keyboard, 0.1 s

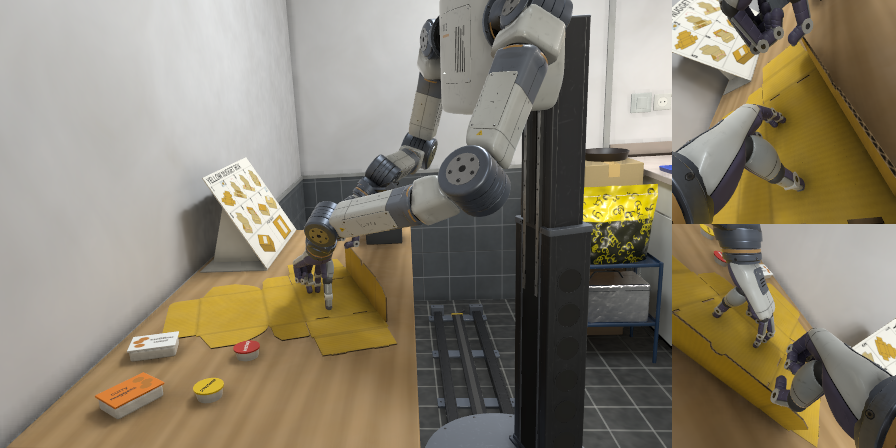R -22 390 1306, -17 98 -4, -92 -17 -35, 0, tips 17 26 106, 20 35 72, 6 44 74, -10 41 66, -22 39 59. L -66 460 1184, -2 100 1, 35 1 -94, 94, tips 13 8 124, 24 -101 125, 5 -102 124, -10 -41 65, -22 -39 59. Base. Camera 1275, -2 24 97, 100 7 0

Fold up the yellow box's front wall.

R> a1 r1 L> x3
